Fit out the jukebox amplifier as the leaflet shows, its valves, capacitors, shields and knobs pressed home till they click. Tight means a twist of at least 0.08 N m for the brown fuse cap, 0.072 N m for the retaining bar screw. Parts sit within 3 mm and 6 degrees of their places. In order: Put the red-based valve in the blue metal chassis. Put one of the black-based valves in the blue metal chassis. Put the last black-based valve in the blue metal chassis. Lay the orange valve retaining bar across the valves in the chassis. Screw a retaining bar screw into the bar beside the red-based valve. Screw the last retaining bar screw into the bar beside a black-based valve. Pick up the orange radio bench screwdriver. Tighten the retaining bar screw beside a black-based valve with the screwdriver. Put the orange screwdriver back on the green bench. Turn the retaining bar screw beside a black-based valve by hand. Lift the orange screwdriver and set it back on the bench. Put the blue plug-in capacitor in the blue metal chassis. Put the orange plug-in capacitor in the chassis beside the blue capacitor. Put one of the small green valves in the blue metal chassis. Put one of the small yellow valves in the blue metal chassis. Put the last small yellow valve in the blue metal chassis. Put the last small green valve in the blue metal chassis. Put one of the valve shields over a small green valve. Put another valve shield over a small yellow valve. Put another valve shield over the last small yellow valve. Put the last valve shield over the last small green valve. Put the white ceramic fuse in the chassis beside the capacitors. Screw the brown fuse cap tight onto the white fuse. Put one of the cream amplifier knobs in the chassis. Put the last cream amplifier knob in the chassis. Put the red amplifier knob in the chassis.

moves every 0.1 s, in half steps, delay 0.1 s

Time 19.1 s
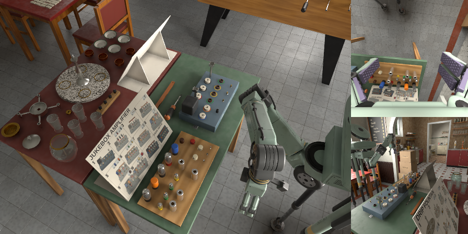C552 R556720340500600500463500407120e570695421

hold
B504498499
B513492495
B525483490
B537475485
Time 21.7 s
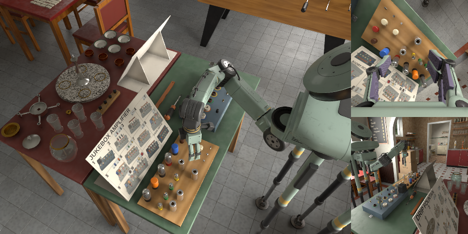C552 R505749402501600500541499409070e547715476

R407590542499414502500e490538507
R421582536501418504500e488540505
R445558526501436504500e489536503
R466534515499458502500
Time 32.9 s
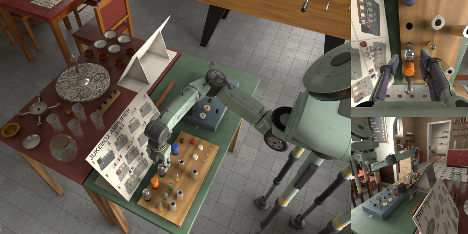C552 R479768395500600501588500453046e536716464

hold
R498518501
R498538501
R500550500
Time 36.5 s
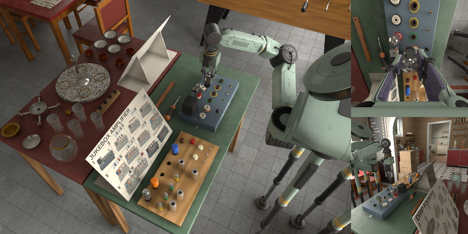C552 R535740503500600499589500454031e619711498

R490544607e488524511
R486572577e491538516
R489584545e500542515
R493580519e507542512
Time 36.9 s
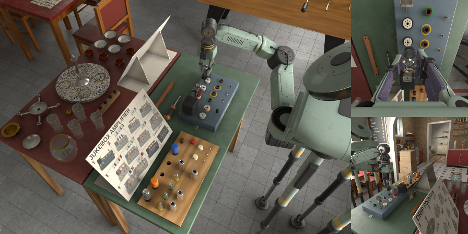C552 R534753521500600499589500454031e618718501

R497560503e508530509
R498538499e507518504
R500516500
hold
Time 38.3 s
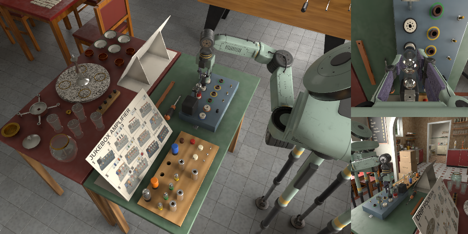C552 R533764522500600500589500454031e619724502

R500510500
R500512500
R500512500
R500512500
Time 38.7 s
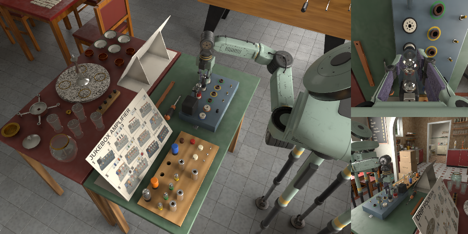C552 R533767522500600500589500454031e620725503

R500510500
R500510500
R500512500
R500514500
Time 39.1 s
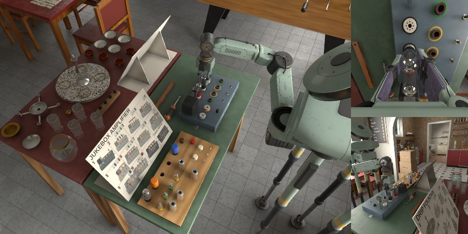C552 R533768522500600500589500454031e620726503

R500520500
R499524502e502504501
R499530502
R500532500
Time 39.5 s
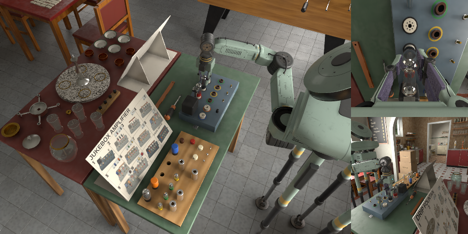C552 R533769522500600501589501454031e620726503

R498502501
R499500502
hold
hold
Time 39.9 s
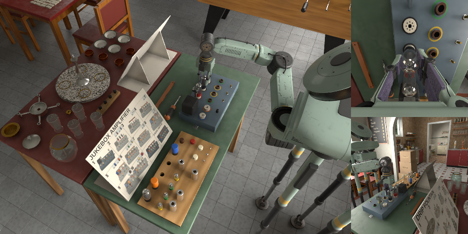C552 R533769522500600500589500454031e620726503

hold
hold
R500500500500500500512
R500498500
hold
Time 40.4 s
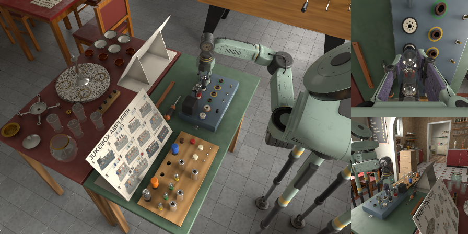C552 R533769522500600500589501453034e620726503

hold
hold
hold
R499480498
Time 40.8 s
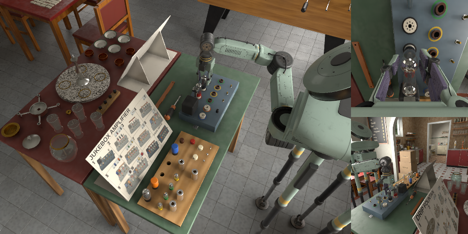C552 R533768522500600500589500454043e620726503

R494458490
R485434466e481462493
R474420438e474448488
R460436407e463456490
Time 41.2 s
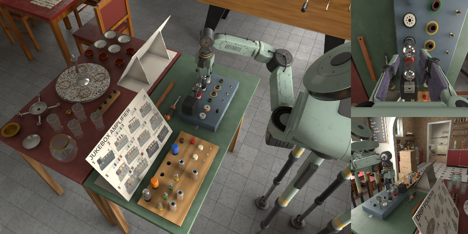C552 R530755515500600500589501453043e616718501

R449464386e454468493
R443488378e448476493
R446500376e441480494
R446508375e436484492
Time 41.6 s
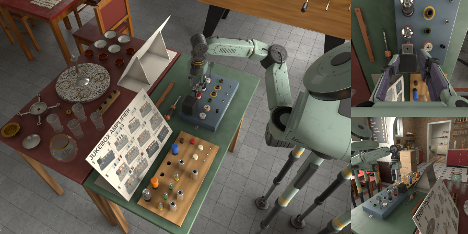C552 R518750488500600501589501453043e605712500

R444512376498500501503e429484488
R444514376e422484482
R444516376e415486478
R443520371e408490472
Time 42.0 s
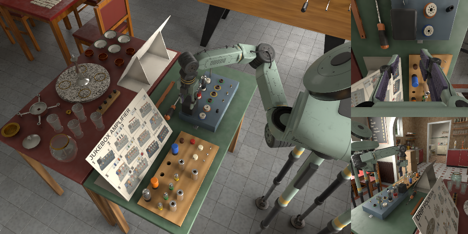C552 R506753461500600501588500453046e588708496

R444524374e395516474
R442526373
R443528378
R444526374e400502440
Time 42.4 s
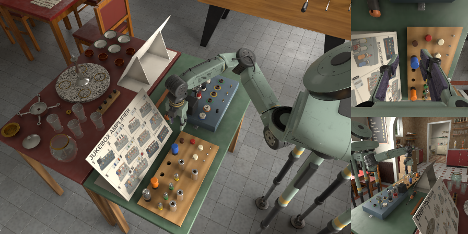C552 R494759434500600500588500453046e565710488

R444524374e403500431
R442522373e406502421
R442522373e410504414
R444518374e416506407
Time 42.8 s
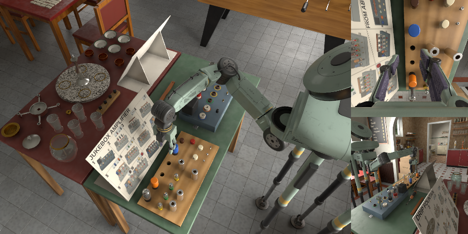C552 R482763407500600501588500453046e544711471

R442516373e423510399
R443514378e432514395
R446512383e439516391
R453510395e454514399
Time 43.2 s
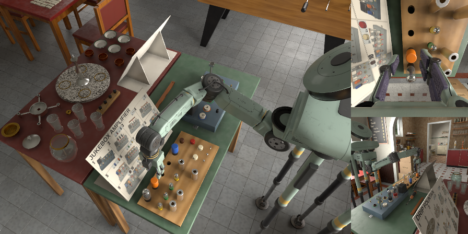C552 R470766380501600500588500453046e528713447

R460508414e465514411
R474506447e481508443
R486504475
hold
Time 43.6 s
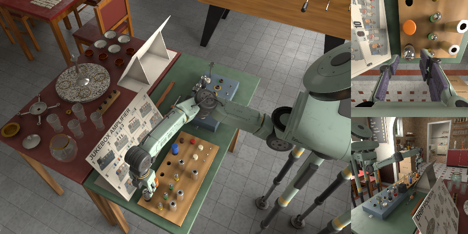C552 R464768366500600500588500453046e523715433

R496500499
hold
hold
hold
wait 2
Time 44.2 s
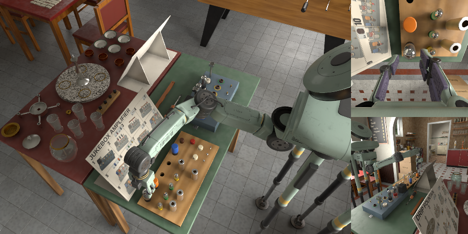C552 R463768366499600500589501453046e523715433

R499502502
hold
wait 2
R500518500
R500538500
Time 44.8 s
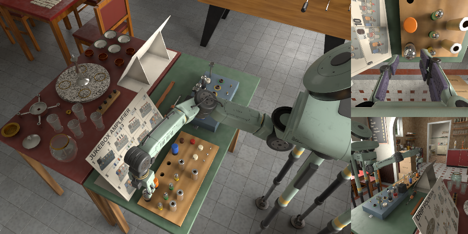C552 R463768366499600500589501453046e523716434

R499548502
R500546500
R500538500
R502524501500498500473e499506504
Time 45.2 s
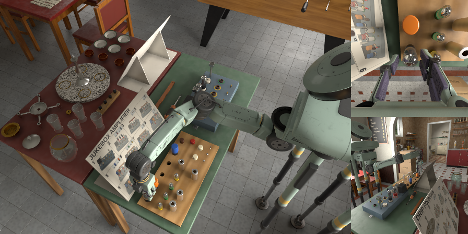C552 R463778366499600500588501453046e522721435

R502512501
R500504500
hold
R500502500
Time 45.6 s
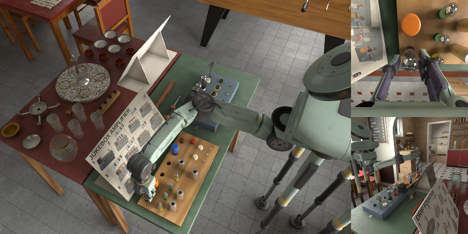C552 R463781367499600500589501454032e522721436

hold
hold
hold
hold
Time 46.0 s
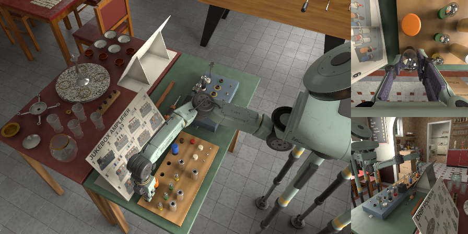C552 R463781367499600500589501454031e522721436

R500482500
R500458500
R503426505e510464494
R506402514e515452498
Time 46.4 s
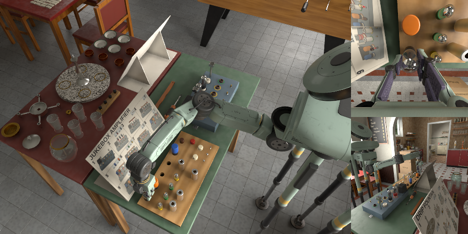C552 R463775367500600500589500454031e523718435

R518388540e525446522
R532390571e538444550
R544394600e551444577
R552402617e554464588
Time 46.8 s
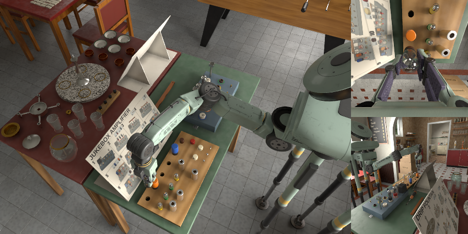C552 R469751378499600500589501454031e531705446

R556426624e552490596
R556454626e558498596
R557478629e568500596
R556494626e574508592
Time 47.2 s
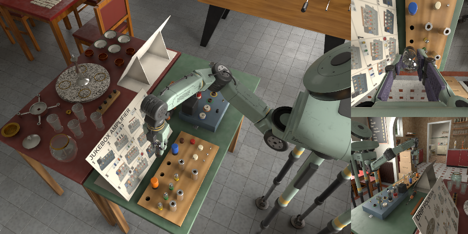C552 R481736405498600500589501454031e545704467

R556500626e577512586
R556502626e584510578
R557502629e592506570
R556502626e591510561
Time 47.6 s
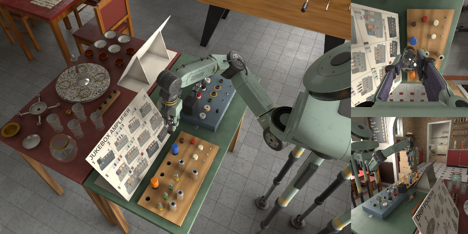C552 R493736432499600500589501454031e564706485

R558502627e588518556
R559502629e588524550
R556502624e585516537
R556502626e587510529
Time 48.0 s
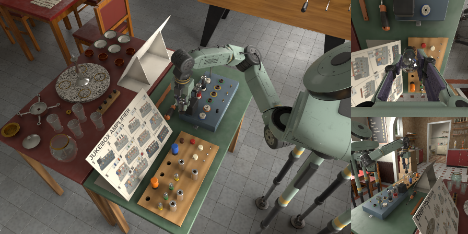C552 R506736460499600500589501454031e585710496

R554500624e589492515
R557500629501502498500e587490508
R558500627e572506510
R556500626e565500504
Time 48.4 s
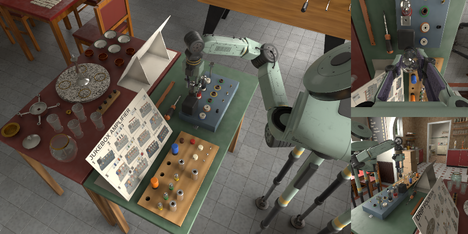C552 R518736487500600499589500454031e603711499

R554500624e559490496
R556500624e549498497
R554502624e533508501
R553508621e524514505
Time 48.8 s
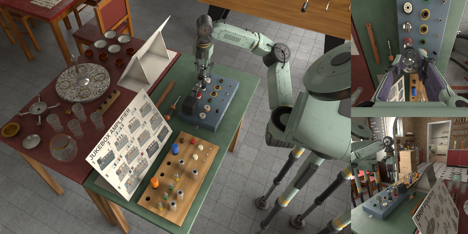C552 R531736514500600499589500454031e613710499

R546524602e519520507
R533544580e518528509
R519568549e521522506
R508580523e527516501
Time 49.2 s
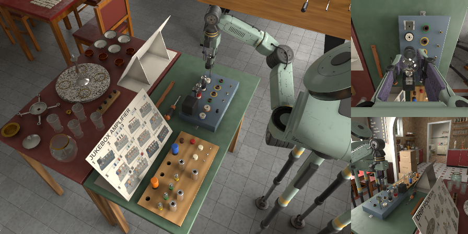C552 R540743535500600499588500453031e617715500

R502578507e522520504
R500564500e517526507
R500548500
R500528500
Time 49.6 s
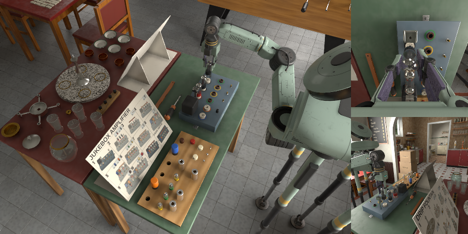C552 R541759536500600500589500454031e621720501

R498510499
hold
hold
hold
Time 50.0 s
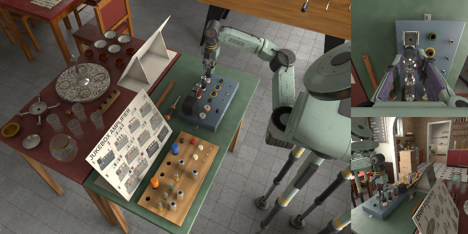C552 R540761536500600500589500454031e621721501

R500502500
R500508500
R502512501
R502512501
R502510499
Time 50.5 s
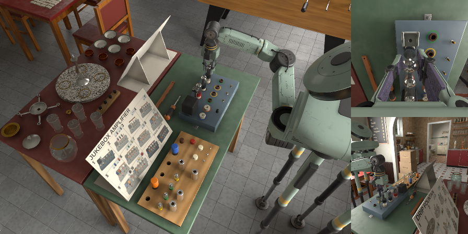C552 R541764536500600500589500454031e622722502

R501510498
R500510500
R500512500
R500512500
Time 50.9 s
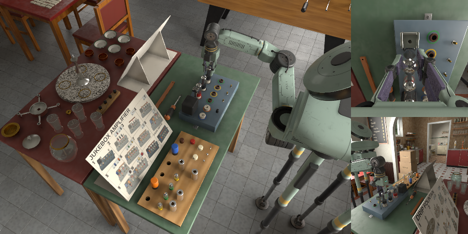C552 R541766536500600500589500454031e622724502

R500510500
R500510500
R500512500
R500512500e502498499
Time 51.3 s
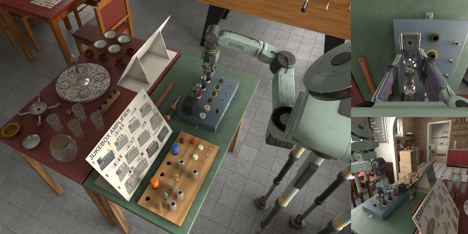C552 R541768536500600500589500453031e623725502

R500514500
R500518500
R500524500
R499528502
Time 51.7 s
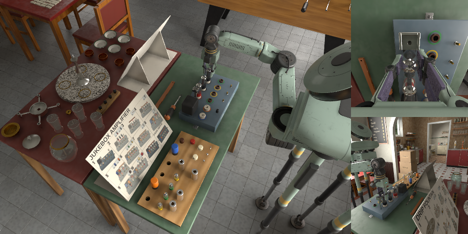C552 R541768536500600501589501453031e623724502

R498502501500500500500
R500500500
hold
hold
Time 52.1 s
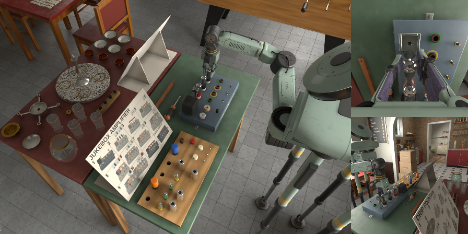C552 R541768536500600501589501453031e623725502

hold
hold
R500500500498500499512
R500498500
R500496500
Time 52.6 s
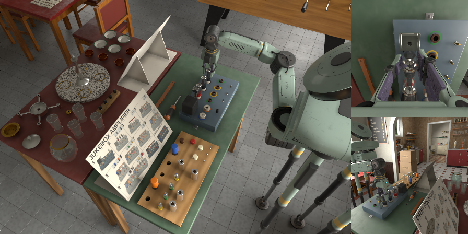C552 R541768536500600500589500453038e623725502

hold
hold
hold
R500482500
R500458500
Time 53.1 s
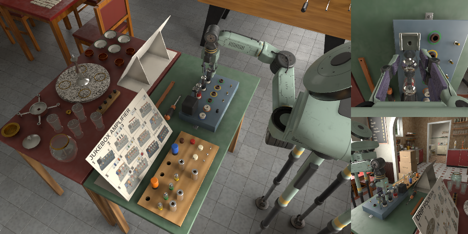C552 R541768536500600500589500453043e622724502

R500432500e490464493
R496422499500500500488e484456489
R481438495
R461470491
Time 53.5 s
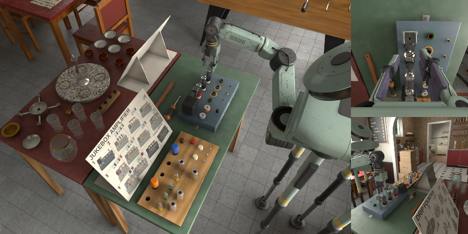C552 R540753536500600500589500453039e619716500

R426496483500498500500
R394516476e412502504
R377540471e398512502
R368560469e390524498
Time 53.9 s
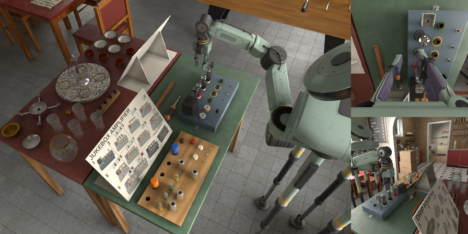C552 R522753532500600499589500454031e600717501

R366574468502498501500e386534492
R369576469e386538484
R379568472e391536475
R394556476e399530469
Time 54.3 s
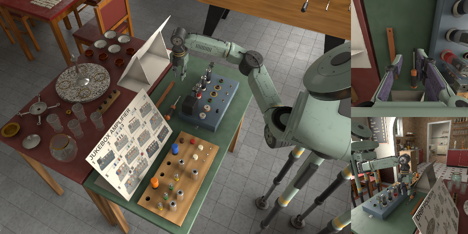C552 R493768525501600499589499455031e575725498

R424538482e431520472
R451524488
R480510496
hold
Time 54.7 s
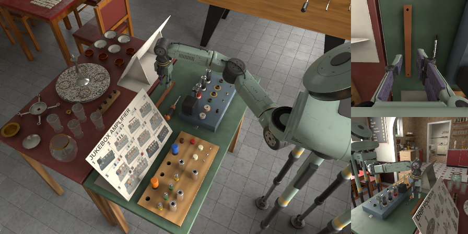C552 R479776522500600500589500455031e563728493

R499502502
hold
R500504500
R499526502
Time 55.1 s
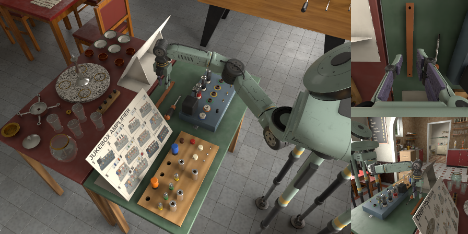C552 R478776522500600500589500455031e563728493

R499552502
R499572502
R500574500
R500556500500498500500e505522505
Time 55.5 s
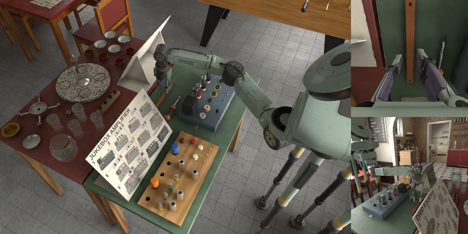C552 R478788522500600500589500455031e565735495

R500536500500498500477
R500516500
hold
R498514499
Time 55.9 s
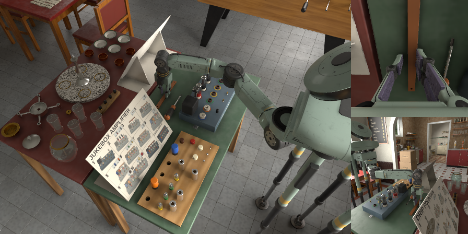C552 R479793522500600500590500456021e565736495

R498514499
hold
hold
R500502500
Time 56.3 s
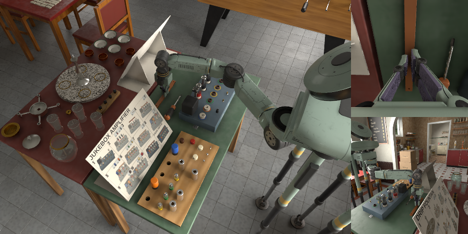C552 R479794522500600500590500456006e565737495

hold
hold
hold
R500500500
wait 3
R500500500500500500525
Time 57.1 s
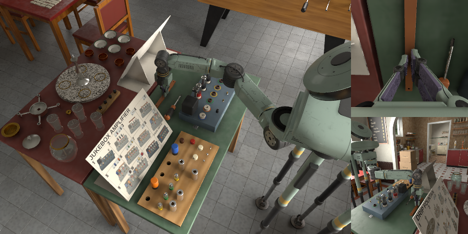C552 R479794522500600500590500456006e565736495

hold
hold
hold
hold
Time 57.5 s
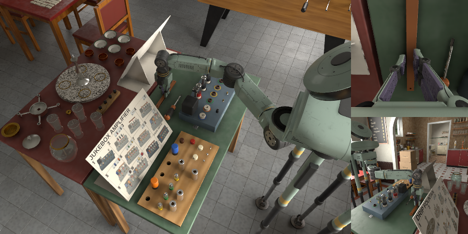C552 R479793522500600500590500456025e565736495

hold
R500496500
R498476499
R498460499
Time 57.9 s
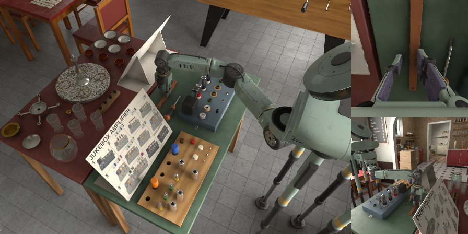C552 R479791522500600500590500456031e565735495

R498470499
hold
hold
hold
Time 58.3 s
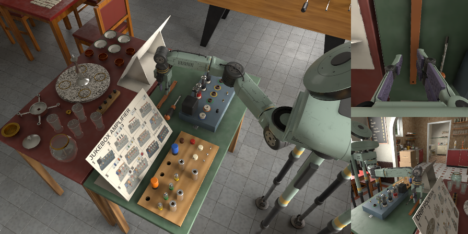C552 R478787522500600500590500456031e564734495

hold
hold
R500502500
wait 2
R502498499
R502490499
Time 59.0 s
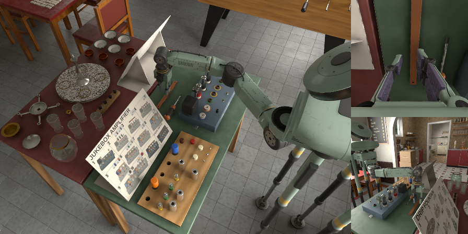C552 R478788522500600500590500456031e565734495

R500480500
R500476500
R500480500
R500488500
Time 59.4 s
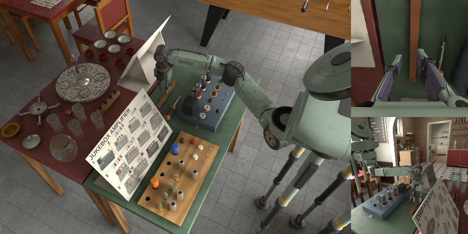C552 R479784522500600500590500456031e564732494

hold
hold
hold
R512516503
